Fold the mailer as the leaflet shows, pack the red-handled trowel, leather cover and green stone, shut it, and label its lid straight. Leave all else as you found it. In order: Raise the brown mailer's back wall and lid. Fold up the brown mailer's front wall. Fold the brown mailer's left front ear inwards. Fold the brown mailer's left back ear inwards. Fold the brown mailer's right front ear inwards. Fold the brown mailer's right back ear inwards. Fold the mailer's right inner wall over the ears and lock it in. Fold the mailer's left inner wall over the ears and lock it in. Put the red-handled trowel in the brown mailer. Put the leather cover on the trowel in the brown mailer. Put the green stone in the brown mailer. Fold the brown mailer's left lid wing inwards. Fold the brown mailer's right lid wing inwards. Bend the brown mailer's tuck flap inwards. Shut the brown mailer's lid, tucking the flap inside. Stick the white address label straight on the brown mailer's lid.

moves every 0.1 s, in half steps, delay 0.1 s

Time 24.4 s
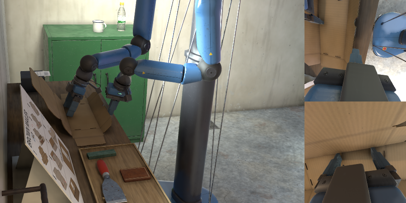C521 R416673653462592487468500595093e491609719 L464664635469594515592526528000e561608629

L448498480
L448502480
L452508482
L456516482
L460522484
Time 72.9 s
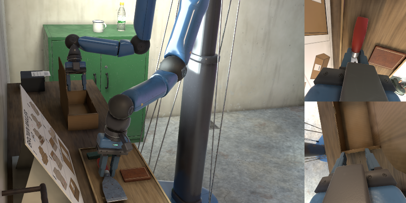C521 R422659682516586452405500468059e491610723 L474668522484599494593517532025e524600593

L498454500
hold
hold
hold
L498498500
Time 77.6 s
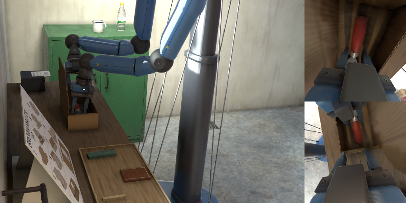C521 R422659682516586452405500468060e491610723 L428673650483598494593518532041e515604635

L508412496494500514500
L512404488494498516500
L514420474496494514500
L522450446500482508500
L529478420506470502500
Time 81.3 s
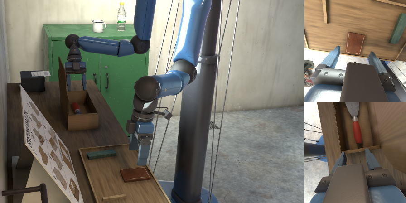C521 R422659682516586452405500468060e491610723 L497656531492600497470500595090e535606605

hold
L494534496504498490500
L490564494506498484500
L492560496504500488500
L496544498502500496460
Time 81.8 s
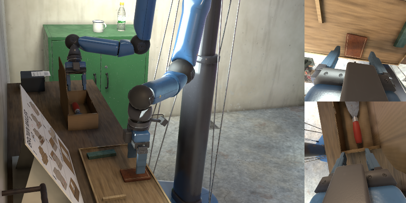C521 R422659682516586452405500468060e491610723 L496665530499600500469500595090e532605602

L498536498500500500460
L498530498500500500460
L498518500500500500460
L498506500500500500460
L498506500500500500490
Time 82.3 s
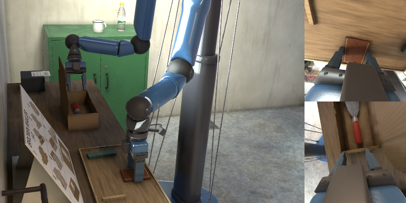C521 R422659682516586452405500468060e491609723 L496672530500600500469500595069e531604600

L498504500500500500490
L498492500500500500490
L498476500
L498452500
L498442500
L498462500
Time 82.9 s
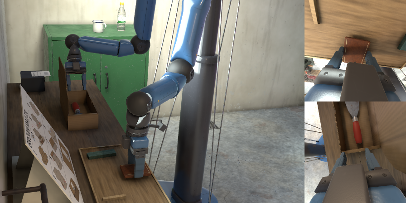C521 R422659682516586452405500468060e491610723 L496666530500600500469500595069e532604601

hold
hold
hold
L482466522498500502500
L464438546
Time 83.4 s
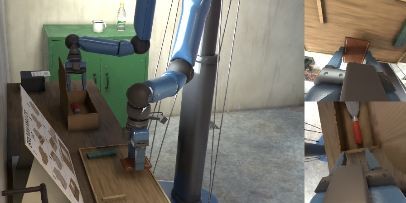C521 R422659682516586452405500468060e491610723 L496660530500600500469499595069e532604601

L452450566498500504500
L445476576500498506500
L441494582500498504500
L439500584500500504500
L437500586500500506500
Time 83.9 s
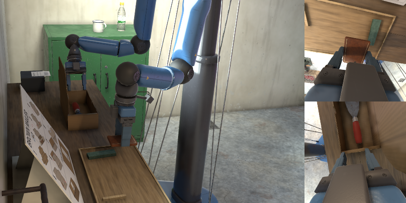C521 R422659682516586452405500468060e491610723 L482651550496600498468501595069e533607612

L437500586500500506500
L439500586498500506500
L437500584
L437500584500500504500
L437500586500500506500
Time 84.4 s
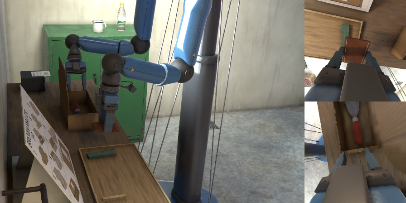C521 R422659682516586452405500468060e491610723 L465651574491600496468501595069e534609620

L439502586500500506500
L441502586500500506500
L445502590
L447502594
L449504594
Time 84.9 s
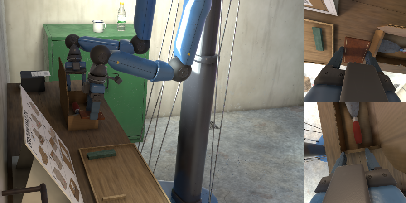C521 R422659682516586452405500468060e491610723 L450651599487599495467501595069e532609624

L451504592
L453504594
L453506592
L459516578502500498500
L464528562502500494500
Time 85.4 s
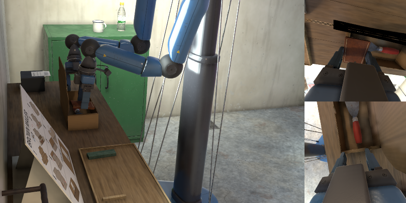C521 R422659682516586452405500468060e491610723 L437652624487599495467501595069e524607628

L476546536504500488500
L488560512506500484500
L494562500506500486500
L496554498506500490500
L498542498
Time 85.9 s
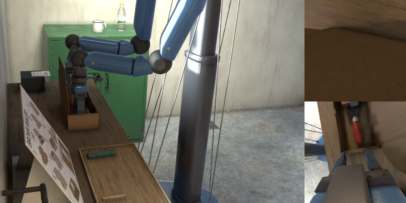C521 R422659682516586452405500468060e491610723 L433666631499600499467501595069e513604629

L498530500500500500511
L498516500
hold
hold
hold
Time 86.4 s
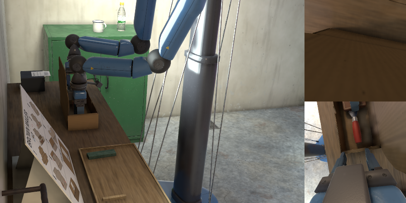C521 R422659682516586452405500468060e491610723 L433671631500600500467500595074e512603629

hold
L498502500
hold
hold
hold
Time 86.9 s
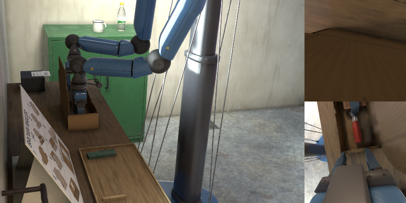C521 R422659682516586452405500468060e491610723 L433672631500600500467500595080e512603629

L502458498498500508500
L506414494494500516500
L514410484494500516500
L520428470494500512500
L530456446496498506500
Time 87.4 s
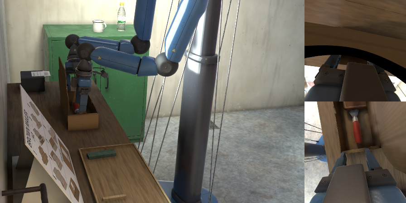C521 R422659682516586452405500468060e491610723 L435655629489599496468500595080e520606629

L537482422498496500470
L541496410
L545498406500498496500
L545498406500496496500
L543500408498496496500
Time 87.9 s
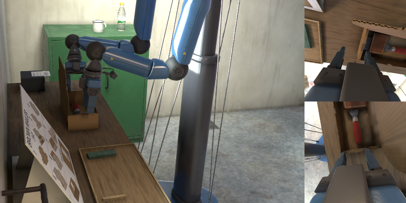C521 R422659683516586452405500468060e491610723 L447650606489599495465500594055e529608625

L541502406498496496500
L537502404
L533504402498498496500
L531506402498496496500
L527510410
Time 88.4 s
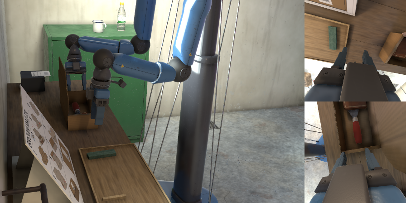C521 R422659683516586452405500468060e491610723 L458651580491599495463502593050e532608621

L525518418500498498500
L521522426498498496500
L520524436498498496500
L510516462
L502506488
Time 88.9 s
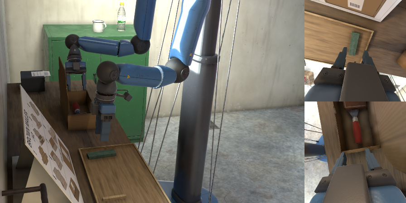C521 R422659683516586452405500468060e491610723 L465656560494600495461502592050e529607615

hold
hold
hold
hold
L496534498502498492500
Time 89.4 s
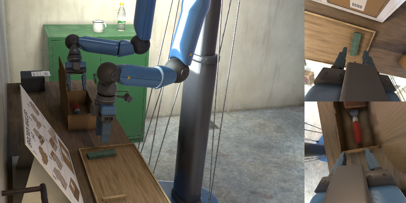C521 R422659683516586452405500468060e491610723 L466656559494600494461503592050e529607614

L496564498506498484500
L496558498
L496542498502500496460
L498536500500500498460
L498532500500500500460
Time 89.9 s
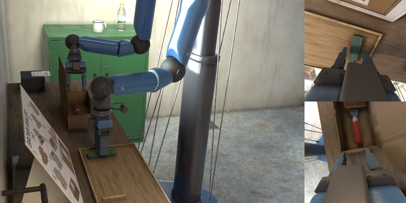C521 R422659683516586452405500468060e491610723 L465669559502600497460503592050e525606612

L498520500
L498506500500500500464
hold
L498500500
L498488500
L498470500
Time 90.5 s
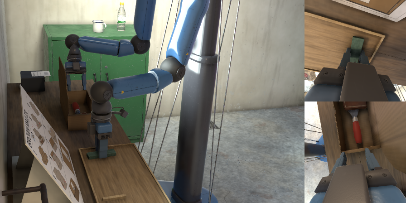C521 R422659683516586452405500468060e491610723 L465672559501600497460503592029e525606612

L498452500
L498444500
L498464498
L498488498
hold
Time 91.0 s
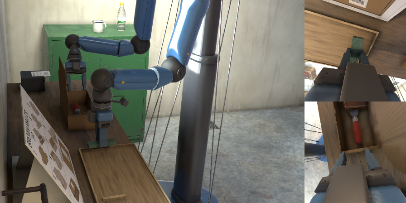C521 R422659683516586452405500468060e491610723 L465661559501600497460503592029e526606612

hold
L492482510498526502500
L488464522494550502500
L488464528494558502500
L488470530496558500500
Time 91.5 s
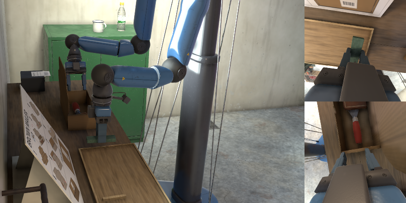C521 R422659683516586452405500468060e491610723 L464657561499600495479505598029e527606614

L484476534496558502500
L484484538494558502500
L482492542494558502500
L480496544496560502500
L480500544496560502500
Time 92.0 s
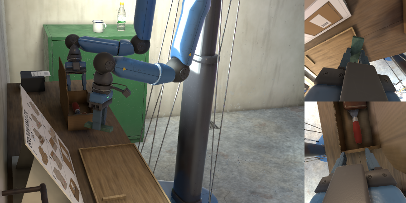C521 R422659683516586452405500468060e491610723 L461651571493599491534511593029e530608619

L480500544494558502500
L480500546496558502500
L480500546496558502500
L480498544496558502500
L480500548496554502500
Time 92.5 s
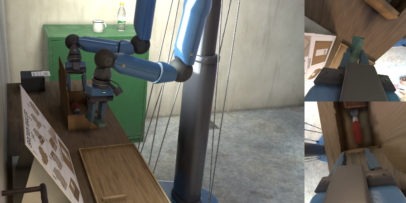C521 R422659683516586452405500468060e491610723 L456651584487599492579515559029e534609623

L472500564496538502500
L465500580498520500500
L461502590
L459504594
L459504596
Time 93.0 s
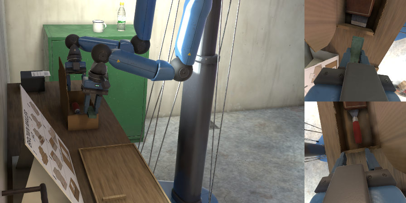C521 R422659683516586452405500468060e491610723 L448651604484598493593517532029e533609625

L461504596
L461508590
L465516580
L474536552506500490500
L484552522508500482500
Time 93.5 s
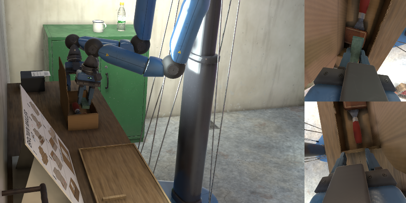C521 R422659683516586452405500468060e491610723 L438653629484598494593517532029e526607629

L490556506508498484500
L494552500504498488500
L498542498502500494500
L498530498502500498513
L498518498
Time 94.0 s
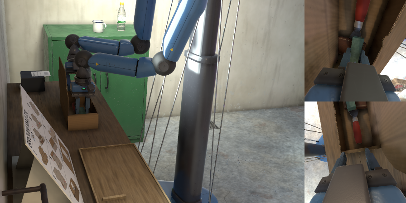C521 R422659683516586452405500468060e491610723 L435667633496600499595504532029e517605630

hold
hold
hold
hold
hold
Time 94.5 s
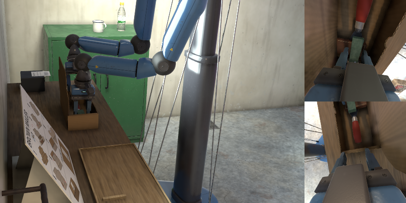C521 R422659683516586452405500468060e491610723 L435669632497600499595504532042e517605629

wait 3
L504458498496500508500
L508418494494500518500
L514418482498500518500
L518436464504500514500
L522460438516502508500
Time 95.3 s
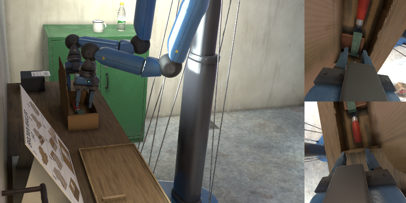C521 R422659683516586452405500468060e491610723 L438655631486599497594514532042e525607629

L525482416524502502500
L521492406526502500500
L511494406528502500473
L491494408528502500500
L471494410526502500500
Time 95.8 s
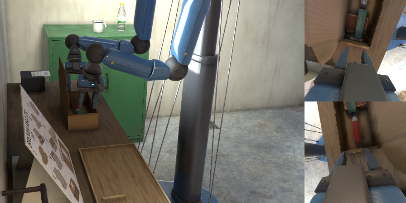C521 R422659683516586452405500468060e491610723 L444649609483597518594511534042e528608623

L457494416526502500500
L446496428526502500500
L432496454526502500500
L422496487524502502500
L438498530514500502500
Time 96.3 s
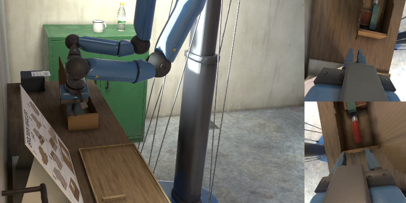C521 R422659683516586452405500468060e491610723 L431647588483588544594502533015e509599605

L462500560504500500500
L482500546
L494500516
hold
hold
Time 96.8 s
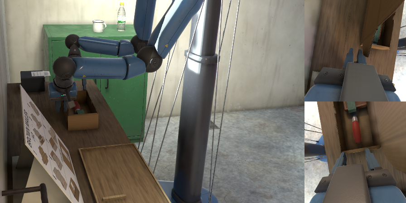C521 R422659683516586451405500468060e491610723 L422647597483585549595500532015e503596605

L518502508502500500518
L534504518504502500531
L532504530512502504500
L518504538522500508500
L504504548528500508500
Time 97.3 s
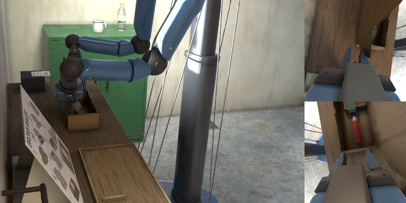C521 R422659683516586452405500468060e491610723 L428647600482583553595501532034e508599608

L494504552528500508500
L486504550526500508500
L480504546522500508500
L470502538514498504500
L468502530506498502460
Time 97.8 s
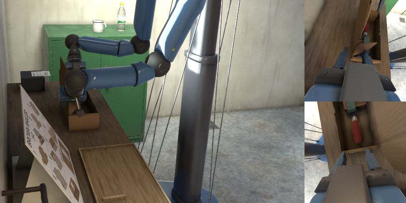C521 R422659682517586452405500468060e491610723 L427648613476566571595500532047e510600609

L478500524500500500460
L494500518500500500460
L500502510500500500460
hold
hold
